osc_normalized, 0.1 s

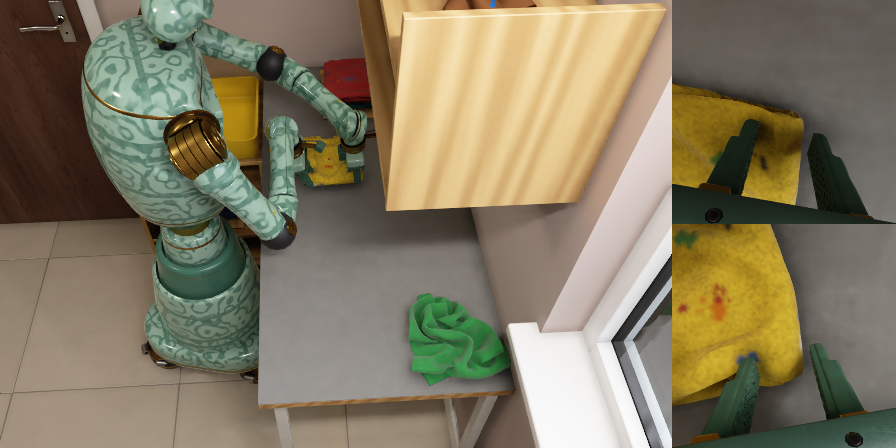R 360 -36 836, 33 -2 -94, -30 -95 -8, 42. L 496 -70 839, 13 6 -99, -29 -95 -10, 41. Base. Camera 6 -1246 2193, 21 59 -78, 94 -34 0

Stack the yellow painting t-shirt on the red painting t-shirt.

[-0.002, 0.000, -0.029, 0.000, 0.000, 0.000, 0.24, -0.001, 0.001, -0.030, 0.000, 0.000, 0.000, 0.25, 0.000, 0.000, 0.000]
